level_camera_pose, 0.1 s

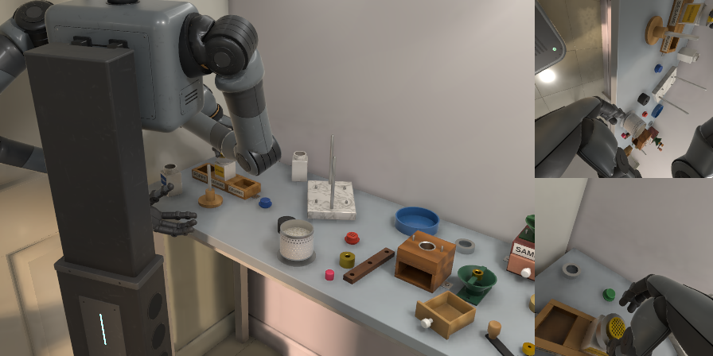R -124 699 1600, -1 100 0, 79 1 61, 54, tips 17 11 124, 27 82 125, 6 82 125, -13 40 67. L -215 675 1212, 93 -35 -12, -37 -90 -24, 96, tips 17 13 122, 29 -106 123, 6 -107 125, -18 -107 121. Base. Camera 818, 0 45 90, 100 0 0
R469675650499600500579501561054t500500500i500500500m500500500r500500500 L446669553593465488463410476096t500500500i500500500m500500500r500500500 B500500500

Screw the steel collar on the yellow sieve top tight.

R467676648499600500579501561054t500499500i500501500
